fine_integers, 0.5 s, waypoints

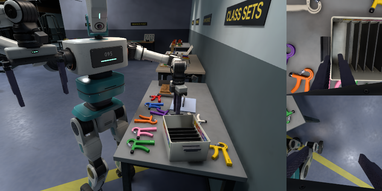R 291 -369 386, 0 0 -100, 0 -100 0, 128. L 464 217 153, 2 1 -100, 83 -56 1, 20. Base. Camera 889 -494 606, -64 65 -40, 72 70 -1
29135,-36932,38588,-31403,15,2,12800,46394,21681,15343,27715,14742,357,1981,0,0,0

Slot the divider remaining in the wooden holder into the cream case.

29100,-36910,38614,-31415,15,-12,12800,36666,33337,14795,22911,21354,883,1982,-7,0,-3
